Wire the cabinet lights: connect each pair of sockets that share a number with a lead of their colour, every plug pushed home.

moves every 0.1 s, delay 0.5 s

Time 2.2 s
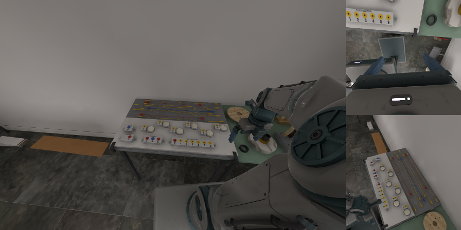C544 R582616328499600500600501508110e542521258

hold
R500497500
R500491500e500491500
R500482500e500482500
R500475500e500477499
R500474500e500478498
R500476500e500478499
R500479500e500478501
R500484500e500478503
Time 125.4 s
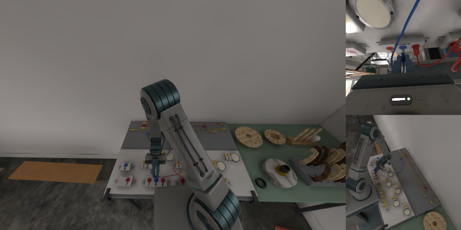C544 R476679306499574433600500498011e491551320

R500511500
R500511500
R499512500
R499511500
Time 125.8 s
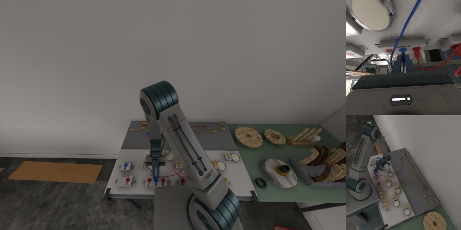C544 R476681306499574433600500499011e489553321

hold
hold
hold
R500504500
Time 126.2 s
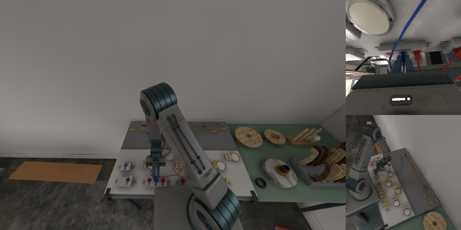C544 R476684306499573432600500499011e488555324

R500500500
R500499500
hold
hold
R500499500500500500510
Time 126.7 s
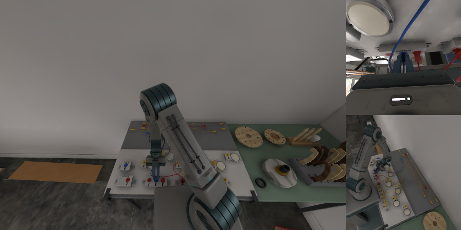C544 R476684306499573431600500499011e488556324

hold
hold
R500500501
R500498503
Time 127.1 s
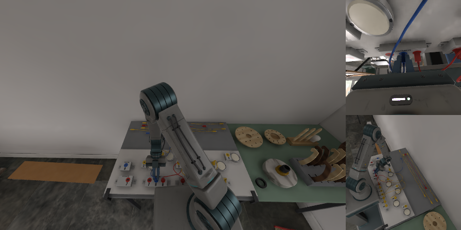C544 R476684305499574433600500498011e489555323

R500493507
R500486512501499501500e503491492
R500479516502498502500
R499474517504496504500
R499471517507494506500
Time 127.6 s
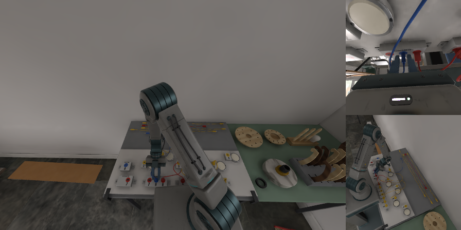C544 R476683306499574433600500498021e489554323

R497472517509491508500
R494475517510489510500
R492480521511489511500
R492486524512489511500
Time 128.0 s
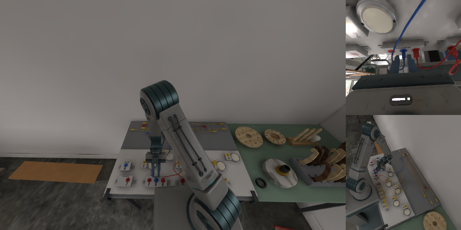C544 R476677311499575434600502500021e492549318

R492491526512489511500
R491493528511488511500
R490494529511488511500
R490494529512489511500
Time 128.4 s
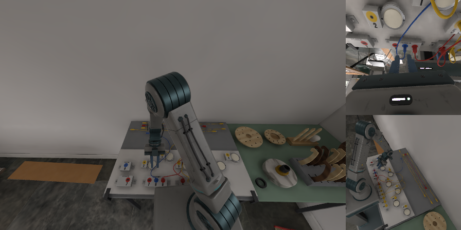C544 R474666319497583444598514515021e500540311

R490495529512489511500
R490496530512489512500
R490497530512489512500
R490497530512489511500
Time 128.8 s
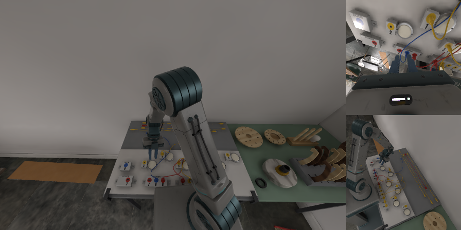C544 R470661330491590458591525534021e504537309

R489498530511489511500
R490499530511489511500
R491500530512489511500
R490499529512489512500
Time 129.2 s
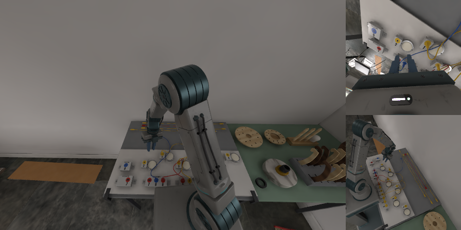C544 R466660342481594471579532553021e508536310

R490500529512489512500
R491501530512489511500
R491503530512488511500
R490503530512488512500e515514523
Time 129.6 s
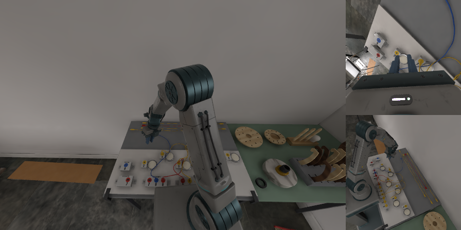C544 R462659355470594483564533570021e511538315

R491507530511489512500e518517526
R491510530511489511500
R491515530512489511500
R491518530512489512500
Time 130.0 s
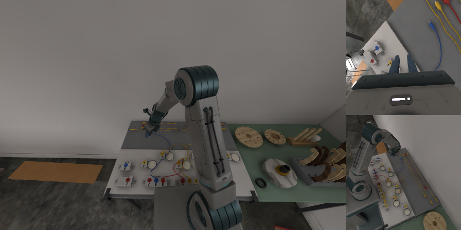C544 R457659367457590493546529584021e517541323

R492522528511489511500
R493525527511490510500
R493527523510491509500
R495529519508493508500
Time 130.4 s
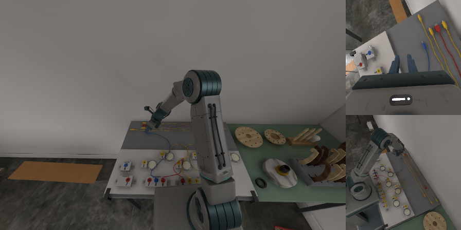C544 R453663380444583498527520594021e525551335

R496527514506494506500
R497521509504496504500
R498512505503498503500
R500505502
